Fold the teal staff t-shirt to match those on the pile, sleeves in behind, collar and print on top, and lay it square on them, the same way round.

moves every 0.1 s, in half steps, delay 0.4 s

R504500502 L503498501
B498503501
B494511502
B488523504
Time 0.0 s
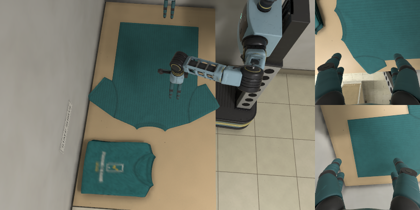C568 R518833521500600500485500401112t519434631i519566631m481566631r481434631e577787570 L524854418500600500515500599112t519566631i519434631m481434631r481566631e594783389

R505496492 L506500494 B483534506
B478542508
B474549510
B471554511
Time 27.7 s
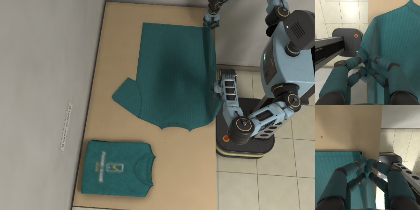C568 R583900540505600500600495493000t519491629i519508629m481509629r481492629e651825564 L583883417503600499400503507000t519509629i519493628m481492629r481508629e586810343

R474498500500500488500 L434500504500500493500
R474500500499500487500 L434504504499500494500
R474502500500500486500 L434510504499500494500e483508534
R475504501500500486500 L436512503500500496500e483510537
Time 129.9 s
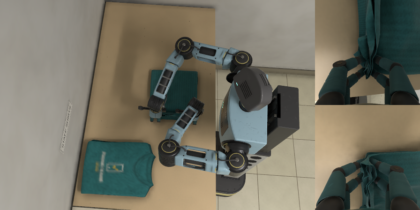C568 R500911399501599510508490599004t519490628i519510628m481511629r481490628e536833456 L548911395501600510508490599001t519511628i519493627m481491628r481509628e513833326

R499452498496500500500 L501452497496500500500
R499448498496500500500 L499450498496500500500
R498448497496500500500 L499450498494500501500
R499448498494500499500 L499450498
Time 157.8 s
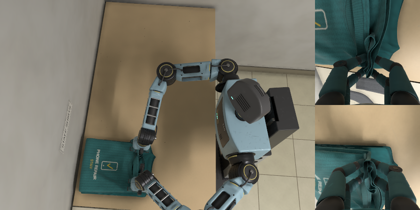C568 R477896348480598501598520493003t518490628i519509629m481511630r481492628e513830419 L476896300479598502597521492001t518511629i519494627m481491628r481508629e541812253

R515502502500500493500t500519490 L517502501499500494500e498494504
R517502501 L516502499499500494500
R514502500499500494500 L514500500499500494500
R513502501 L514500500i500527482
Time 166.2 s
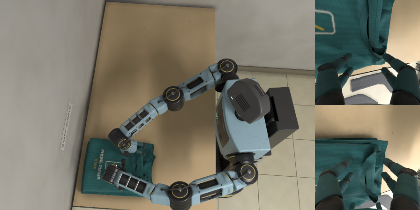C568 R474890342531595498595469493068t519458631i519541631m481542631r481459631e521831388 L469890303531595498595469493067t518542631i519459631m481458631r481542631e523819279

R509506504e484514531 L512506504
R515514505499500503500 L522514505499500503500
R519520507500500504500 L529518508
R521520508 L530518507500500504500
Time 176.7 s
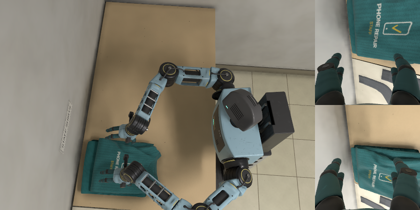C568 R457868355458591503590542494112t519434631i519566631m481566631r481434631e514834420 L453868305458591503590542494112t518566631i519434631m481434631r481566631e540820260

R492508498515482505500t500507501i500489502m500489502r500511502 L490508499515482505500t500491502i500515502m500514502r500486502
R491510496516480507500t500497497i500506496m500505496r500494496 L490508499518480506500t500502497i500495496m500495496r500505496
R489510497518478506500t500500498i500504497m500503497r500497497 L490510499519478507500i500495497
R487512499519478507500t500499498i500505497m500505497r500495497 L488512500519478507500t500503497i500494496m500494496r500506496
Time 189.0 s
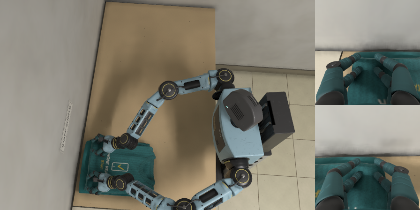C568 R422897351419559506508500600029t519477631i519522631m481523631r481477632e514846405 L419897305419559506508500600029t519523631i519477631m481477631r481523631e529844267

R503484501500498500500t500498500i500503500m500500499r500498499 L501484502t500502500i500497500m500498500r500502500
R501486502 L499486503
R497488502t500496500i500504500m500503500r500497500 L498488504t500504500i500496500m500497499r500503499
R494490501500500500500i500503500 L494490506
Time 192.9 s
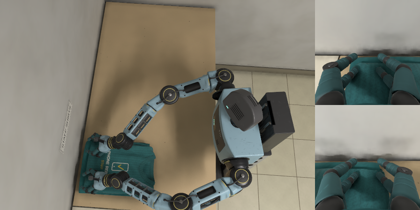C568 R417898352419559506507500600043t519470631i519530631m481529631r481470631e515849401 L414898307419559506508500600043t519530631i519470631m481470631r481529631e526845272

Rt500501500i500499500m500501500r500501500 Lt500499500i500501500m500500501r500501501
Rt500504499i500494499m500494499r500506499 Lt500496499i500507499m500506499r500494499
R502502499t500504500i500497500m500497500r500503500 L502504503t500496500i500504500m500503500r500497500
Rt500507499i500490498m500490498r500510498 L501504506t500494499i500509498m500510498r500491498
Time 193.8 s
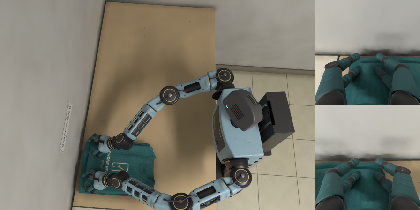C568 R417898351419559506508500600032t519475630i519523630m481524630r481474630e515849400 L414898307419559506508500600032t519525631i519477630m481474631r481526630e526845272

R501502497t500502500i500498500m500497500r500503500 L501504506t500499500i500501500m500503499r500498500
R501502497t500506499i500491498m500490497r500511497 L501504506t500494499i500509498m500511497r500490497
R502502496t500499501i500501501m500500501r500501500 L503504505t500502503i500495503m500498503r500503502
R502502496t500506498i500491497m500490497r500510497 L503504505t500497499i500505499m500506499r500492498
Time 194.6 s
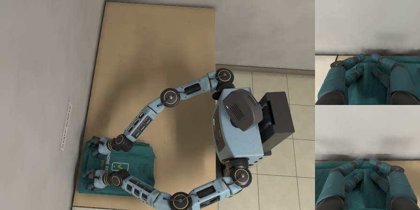C568 R417898349419559506508500600011t519484630i519512629m481515629r481483629e516850397 L414898309419559506508500600014t519517630i519487629m481484630r481519630e526845273

R502502496t500508497i500487495m500485494r500515494 L501504506r500496501
Rt500501500i500499500m500498500r500502500 L503504508e495494510
R502502499t500508497i500490495m500488495r500513495 L501504506t500496499i500506498m500509497r500494498e496494509
Rt500498501i500502501m500499500r500500501 Lt500492497i500512495m500516494r500488495e497500507
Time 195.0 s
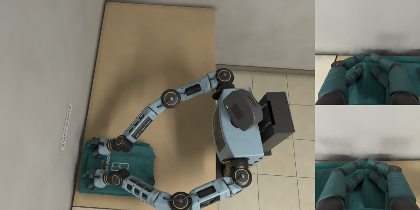C568 R417898348419559506508500600005t519487630i519509629m481513630r481487630e517850396 L415898309419559506508500600012t519514631i519486631m481483631r481516631e525845273

Rt500505498i500491497m500489496r500510496 Lt500499500i500501500m500505498r500497499
R503502501t500498502i500503502m500500501r500500501 Lt500503501i500496502m500501500r500502501
Rt500505498i500493497m500490496r500510496 Lt500499500i500500501m500504498r500497499
Rt500499501i500502501m500499500r500501500 Lt500501501i500498502m500503501r500498501
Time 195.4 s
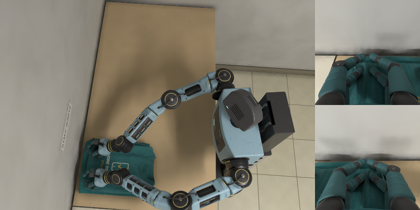C568 R417898348419559506507500600000t519491629i519504627m481509629r481491629e517851395 L415897310419559506508500600004t519510630i519490630m481485631r481513631e525844274

Rt500506497i500490496m500488495r500512495 Lt500497499i500505498m500506498r500495498
Rt500499501i500501501m500498500r500501500 Lt500492496i500513494m500514494r500486494
Rt500506497i500492496m500489495r500511495 Lt500499500i500502500m500504499r500498500
Rt500512495i500484491m500480490r500519490 Lt500496499i500506498m500509496r500492497
Lt500493497i500511495m500515493r500487494
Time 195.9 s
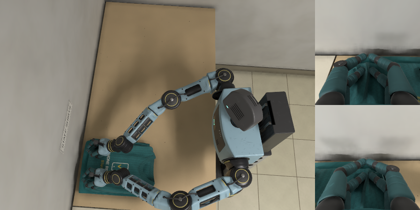C568 R417898348419559506507500600000t519491629i519504628m481509630r481491629e517851395 L415898310419559506508500600001t519509630i519491630m481488630r481512630e525844274

Rt500510495i500486492m500482491r500517491 Lt500503501i500496501m500501500r500500501
Rt500496502i500505503m500503502r500497502 Lm500501501
Rt500501500i500498500m500495499r500505499 Lt500498502i500501502m500498501r500503502
Rt500501502i500501503m500503502r500497502 Lt500497501i500502501r500502501
Ri500498502m500502501r500497501 Lt500495500i500504501r500502500
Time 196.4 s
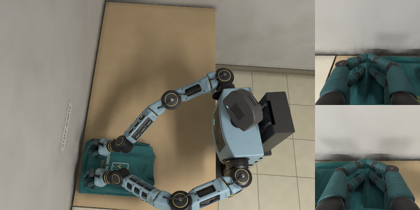C568 R417898348419559506507500600000t519492629i519503628m481508629r481492629e517851395 L415898310419559506508500600000t519507630i519495629m481489630r481510630e525844274

Rt500503501 L501506502t500494500i500505500
Rt500506500i500495500 Lt500493499i500506499
Rt500507499 Lt500497498i500504498m500502499r500499500
Rt500508499 Lt500490495i500515493m500513495r500489496
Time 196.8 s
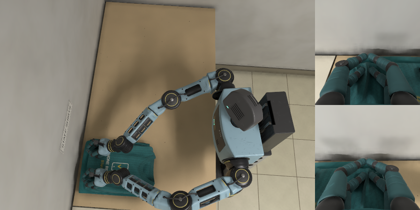C568 R417898348419559506507500600000t519491630i519505630m481510631r481491630e517851395 L415897310419559506508500600000t519507632i519493631m481487631r481511631e525844274

Rt500509495i500486493m500490496r500509496 Lt500482489i500527483m500525487r500476488
Rt500518489i500472482m500476487r500523488 Lt500474483i500537472m500536477r500466478
Rt500526482i500460469m500465476r500534477 Lt500474482i500539470m500536475r500466476
Rt500527482i500460468m500465475r500535476 Lm500536475
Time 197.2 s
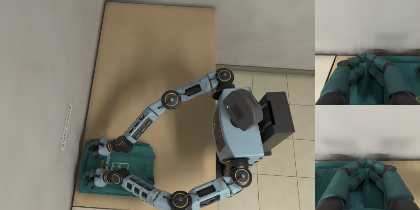C568 R417898348419559506507500600000t519493633i519505633m481510631r481490630e517851395 L415898310419559506508500600000t519505632i519493633m481487631r481511630e525844274

Lt500475483
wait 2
R501498502 L501500502
R501494502 L501496502
R502492503 L501494502
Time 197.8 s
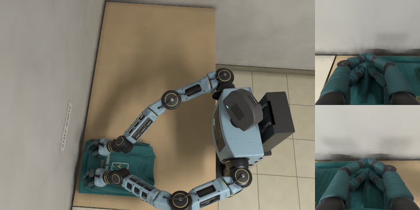C568 R417898348419559506507500600000t519495631i519504632m481508630r481492630e517851395 L415898310419559506508500600000t519503631i519494632m481490630r481508630e525844274

R502490503 L501492502
R502488503 L503488501
R504486502 L503486501
R504486502 L503486501
R504488502 L501488502
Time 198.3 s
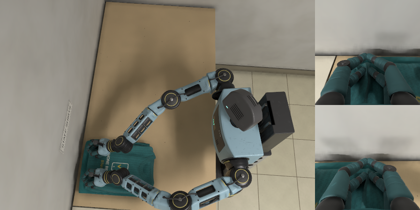C568 R417897348419559506507500600000t519495631i519504632m481508630r481492630e517850395 L414897310419559506508500600000t519503631i519494632m481490630r481508630e525844274

R502492503
hold
L504498502
hold
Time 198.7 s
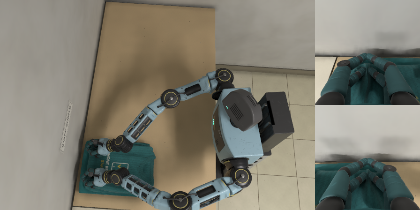C568 R417895348419559506507500600000t519495631i519504632m481508630r481493630e517849396 L414895310419559506508500600000t519503631i519494632m481490630r481508630e525843273

R505498504
L503498501
hold
hold
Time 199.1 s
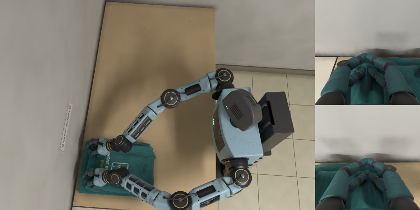C568 R417895348419559506507500600000t519495631i519504632m481508630r481493630e517849396 L414895310419559506508500600000t519503631i519494632m481490630r481508630e525843274

B505499500
B515498500
B522497500
B521497500
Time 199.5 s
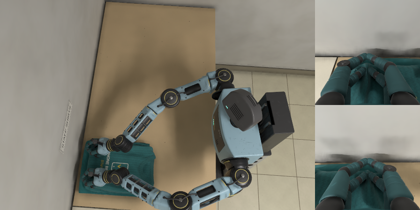C568 R417894348419559506507500600000t519495631i519504632m481508630r481493630e517848396 L414894310419559506508500600000t519503631i519494632m481490630r481508630e525843273

B513499501
hold
hold
hold
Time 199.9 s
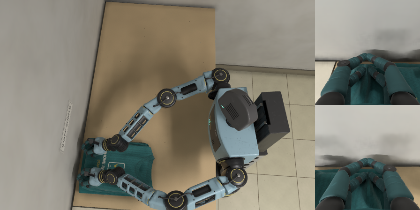C568 R410895348420559506507500600000t519495631i519504632m481508630r481493630e511849396 L408895311420559506508500600000t519503631i519494632m481490630r481508630e520843274

hold
hold
hold
hold
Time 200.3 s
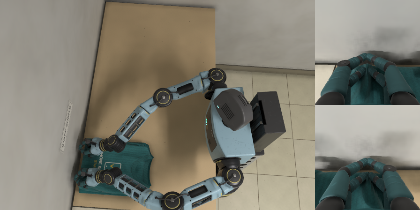C568 R409894348419559506507500600000t519495631i519504632m481508630r481493630e508848397 L406894310419559506508500600000t519503631i519494632m481490630r481508630e517842273

hold
hold
hold
hold
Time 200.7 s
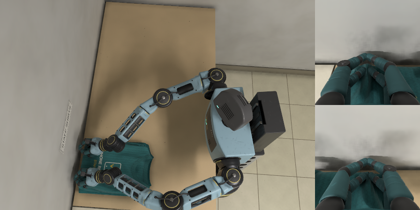C568 R408895348419559506507500600000t519495631i519504632m481508630r481493630e508848396 L406895310419559506508500600000t519503631i519494632m481490630r481508630e517843274

R504502502 L504502502
R504504502 L504504502
R504508502 L503508501
R503508505 L503508501
R503508505 L503510501
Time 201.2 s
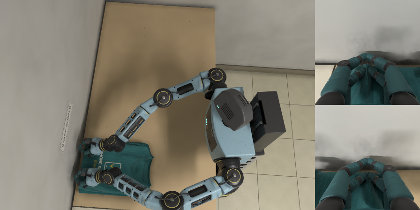C568 R408895348419559506507500600000t519495631i519504632m481508630r481493630e508848396 L406895310419559506508500600000t519503631i519494632m481490630r481508630e517843274

R503508505t499525484i500461470m500466476r500533477 L503508501t500476484i500538471m500535476r500467477
Rt499518489i500470479m500473484r500525485 L503506501t500483489i500529480m500527483r500474484
R503502505t500504496i500490492m500489495r500510495 L502502499t500497497i500510493m500511495r500490496
R504500507t500491500i500509498m500506500r500494501 Lt500511500i500492499m500496500r500506501
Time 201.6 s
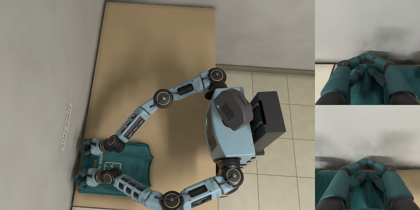C568 R408896348419559506507500600000t519495631i519504632m481508630r481493630e508849396 L406896310419559506508500600000t519503631i519494632m481490630r481508630e517843274

R504500507t500493500i500508499m500504501r500495501 L501500497t500509501i500493500m500497501r500505502
R504500507t500490501i500512500m500510501r500490501 L502500496t500511501i500489501m500492501r500510501
R504498507i500508501m500507501r500491501 L502500496m500492501r500508501
R504498507t500494500i500507500m500508500r500489500 Lt500506500i500493500m500489500r500510500
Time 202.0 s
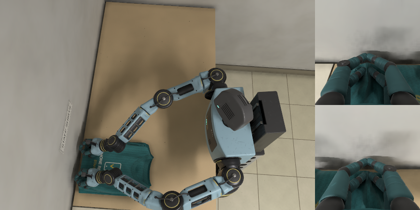C568 R408897348419559506507500600000t519494631i519505632m481509630r481492630e508850396 L406897310419559506508500600000t519504631i519494631m481490630r481509630e517844274

R503498508t500495500i500506500m500507500r500490500 L502500499t500505500i500495500m500490500r500509500
R503498508t500496500m500507500r500491500 L503500498i500496500m500491500r500508500
Rt500496500i500505500m500507500r500492500 L502498496t500504500i500495500m500492500r500508500
R504498507t500497500m500506500 Lm500494500
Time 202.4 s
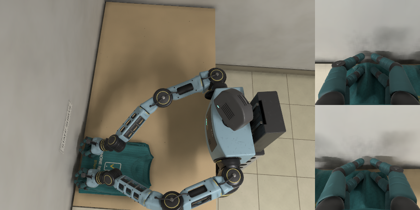C568 R408897349419559506507500600014t519484631i519515631m481516631r481484631e508850397 L406897309419559506508500600015t519516631i519485631m481485631r481516631e517844274

Rt500496500i500504500m500506500r500495500 L502498499t500504500i500496500m500494500r500506500
R504500507m500505500 L503500498
R504500507t500496500i500504500m500505500r500496500 L502500496t500504500i500496500m500495500r500505500
R503498508r500497500 Lt500502500
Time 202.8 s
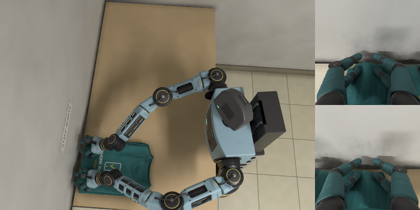C568 R408897350419559506507500600024t519480631i519520631m481522631r481475631e507849398 L406897309419559506508500600024t519520631i519480631m481476631r481523631e517844273

R503498508t500497500i500504500m500505500r500497500 L502498499t500503500i500496500r500505500
L503498498m500501500r500503500
R504500507t500497500i500504500m500504500r500497501 L503498498t500504500i500497500r500504500
R504498507m500502500 L503498498
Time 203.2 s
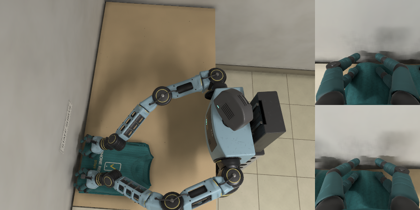C568 R408897350419559506507500600033t519475631i519525631m481528631r481471631e507849400 L406897308419559506508500600033t519525631i519476631m481470631r481529631e517844273

R504498507i500502500m500499500 L502498499
Rm500498500r500499500 L502498499
R503498505r500501500 L503496501i500499500r500500501
R502488503m500498500r500502500 L503488501
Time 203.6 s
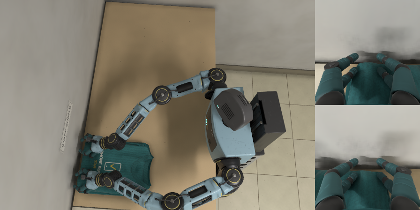C568 R408897351419559506507500600040t519472631i519528631m481532631r481468631e507849400 L406897307419559506508500600040t519528631i519472631m481469631r481532631e517844273

R504476502 L504476502r500499501
R504468502r500503499 L504468502r500498500
R504464502 L504464502r500498500
R504464502r500502500 L503464501r500498500
